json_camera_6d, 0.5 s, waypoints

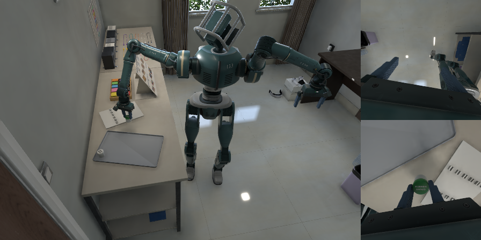R -373 -25 1603, 1 73 69, -94 -24 26, 38. L 683 -80 1216, 0 73 68, -100 -6 6, 110. Base. Camera 1984, 0 -73 -68
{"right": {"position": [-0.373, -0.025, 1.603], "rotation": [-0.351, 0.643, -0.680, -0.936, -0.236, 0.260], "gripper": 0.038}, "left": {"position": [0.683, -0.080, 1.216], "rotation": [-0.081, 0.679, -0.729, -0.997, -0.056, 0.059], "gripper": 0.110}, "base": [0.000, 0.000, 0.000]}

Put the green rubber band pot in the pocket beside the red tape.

{"right": {"position": [-0.374, -0.025, 1.604], "rotation": [-0.351, 0.642, -0.681, -0.936, -0.235, 0.261], "gripper": 0.000}, "left": {"position": [0.682, -0.081, 1.217], "rotation": [-0.082, 0.678, -0.730, -0.997, -0.055, 0.060], "gripper": 0.110}, "base": [-0.117, -0.038, -0.018]}
